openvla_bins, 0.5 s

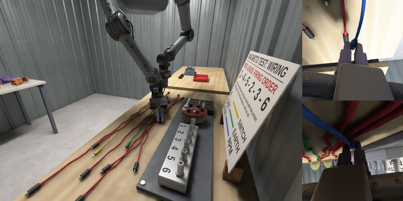R 47 102 733, 7 88 -47, 100 -5 7, 11. L 110 -120 1104, 14 79 60, -75 -31 58, 11. Base. Camera 396, -2 -92 -39

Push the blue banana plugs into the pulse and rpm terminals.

128 107 120 134 134 125 0 142 123 98 83 145 129 1 128 128 128
